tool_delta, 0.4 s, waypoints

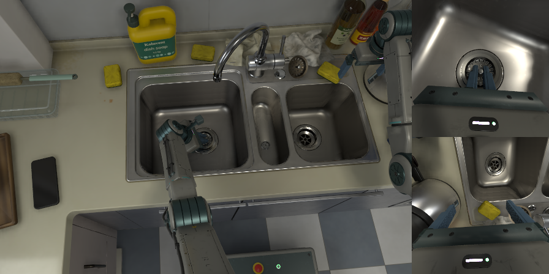R 474 841 549, 0 100 0, -100 0 -8, 110. L -6 1144 449, 53 82 22, 38 0 -92, 10. Camera 1798, 0 93 37, 100 0 0

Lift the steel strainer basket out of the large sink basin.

R500500404500500500500 L554500421500500500490
